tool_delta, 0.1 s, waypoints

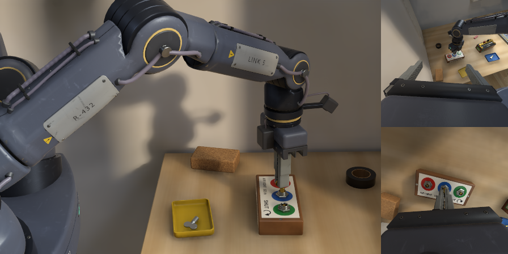R 147 561 958, 0 100 0, 27 0 -96, 2. L -72 241 1126, 74 62 -26, -41 11 -90, 110. Camera 630, -2 42 91, 100 5 0

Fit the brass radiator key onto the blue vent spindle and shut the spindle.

R501500503500500502498 L500500500500500500500
